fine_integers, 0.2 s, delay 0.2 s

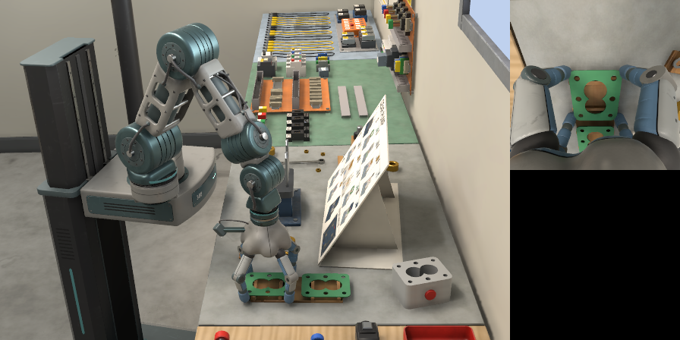R 409 -241 822, 0 0 -100, 56 83 0, 114, tips 0 -65 157, 66 0 157, 0 68 157, -67 0 158. Base. Camera 767 -1436 1713, -27 86 -44, 96 27 -5
40917,-24142,82174,-9195,-30018,-24,11351,0,-6472,15716,6592,0,15722,0,6779,15707,-6660,0,15766,0,0,0

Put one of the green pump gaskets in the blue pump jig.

40584,-21978,88662,-11329,-29301,-23,9853,0,-6039,15722,5955,0,15731,0,6042,15723,-5985,0,15810,-1,0,-2
